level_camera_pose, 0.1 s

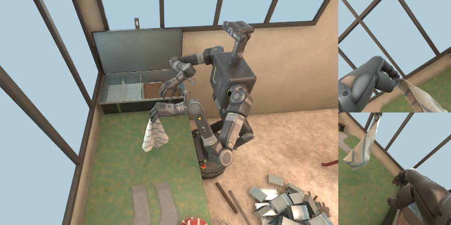R -13 862 857, -31 94 -16, -83 -35 -44, 44, tips 15 17 124, 21 76 125, 4 77 125, -12 77 121, -28 79 110. L -84 720 574, -64 77 -2, 77 64 4, 0, tips 14 -37 122, 21 -48 125, 5 -48 126, -12 -47 122, -27 -49 109. Base. Camera 1933, 0 77 64, 100 0 0
R497716464469594484417465456044t500500500i500500500m500500500r500500500l500500500 L479680394436577498577564504000t500500500i500500500m500500500r500500500l500500500 B500500500

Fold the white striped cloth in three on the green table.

R497709464469594484417465456044l500501499 L479673394t506468483i497521489m500512493l500499500
